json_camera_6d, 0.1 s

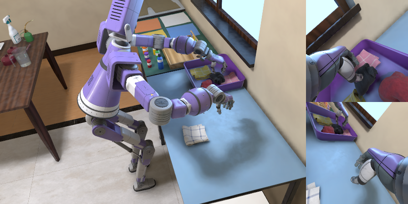R 372 38 1372, 16 72 67, 68 -57 46, 37, tips 15 21 124, 21 73 125, 4 73 125, -13 73 122. L 438 -202 1709, 20 73 65, -98 12 17, 34, tips 15 -22 124, 21 -72 125, 4 -72 125, -13 -72 122. Base. Camera 1876, -13 -74 -66
{"right": {"position": [0.372, 0.038, 1.372], "rotation": [-0.717, -0.385, 0.581, 0.680, -0.572, 0.459], "gripper": 0.037, "thumb": [0.015, 0.021, 0.124], "index": [0.021, 0.073, 0.125], "middle": [0.004, 0.073, 0.125], "ring": [-0.013, 0.073, 0.122]}, "left": {"position": [0.438, -0.202, 1.709], "rotation": [-0.051, 0.670, -0.741, -0.977, 0.119, 0.175], "gripper": 0.034, "thumb": [0.015, -0.022, 0.124], "index": [0.021, -0.072, 0.125], "middle": [0.004, -0.072, 0.125], "ring": [-0.013, -0.072, 0.122]}, "base": [0.000, 0.000, 0.000]}

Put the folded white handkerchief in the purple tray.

{"right": {"position": [0.372, 0.038, 1.372], "rotation": [-0.717, -0.385, 0.581, 0.680, -0.572, 0.459], "gripper": 0.037, "thumb": [0.015, 0.021, 0.124], "index": [0.021, 0.073, 0.125], "middle": [0.004, 0.073, 0.125], "ring": [-0.013, 0.073, 0.122]}, "left": {"position": [0.432, -0.213, 1.700], "rotation": [-0.052, 0.670, -0.741, -0.978, 0.116, 0.174], "gripper": 0.040, "thumb": [0.015, -0.020, 0.124], "index": [0.021, -0.074, 0.125], "middle": [0.004, -0.074, 0.125], "ring": [-0.013, -0.075, 0.122]}, "base": [0.000, 0.000, 0.000]}
